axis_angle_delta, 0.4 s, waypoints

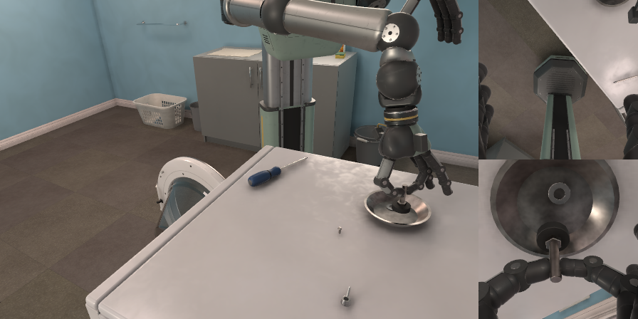R 750 -73 66, 25 6 -97, -6 100 5, 4, tips 0 -14 129, 23 78 145, 0 8 130, -23 77 145. L 555 59 329, 0 0 -100, 0 -100 0, 126, tips 0 76 145, 23 -74 147, 0 -74 147, -23 -74 147. Camera 1249 -514 472, -87 18 -46, 23 97 -6

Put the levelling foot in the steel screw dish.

right position: 0.0 -0.1 -0.3; rotation: 0.60 -0.47 -0.64 0.4; gripper: 0.0; thumb: 0.0 0.5 -0.2; index: 0.0 0.0 0.0; middle: 0.0 -0.8 -0.5; ring: 0.0 0.0 0.0
left position: 0.0 0.0 0.0; rotation: -0.99 0.12 -0.02 0.1
